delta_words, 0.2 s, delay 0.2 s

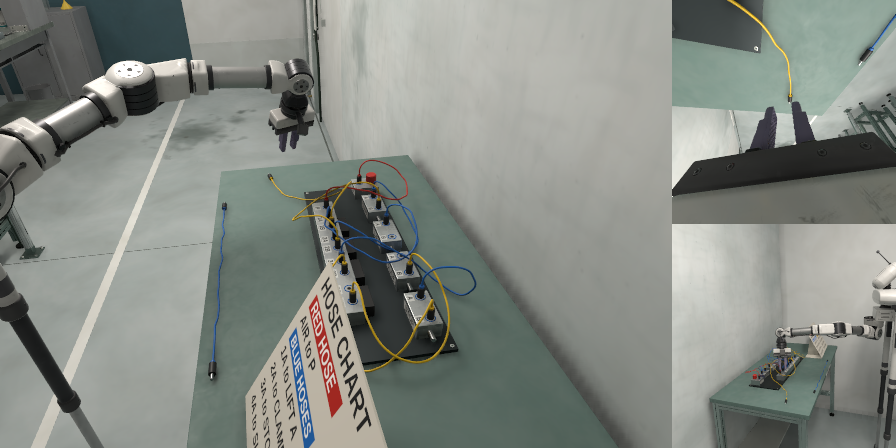R -143 485 1145, -21 92 34, -83 1 -56, 22. Base. Camera 648, -1 55 84, 100 2 0

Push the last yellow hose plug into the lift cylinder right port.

R left 55 down 58 away 82 tipaway 8 cw 11 tipleft 4 B500500500
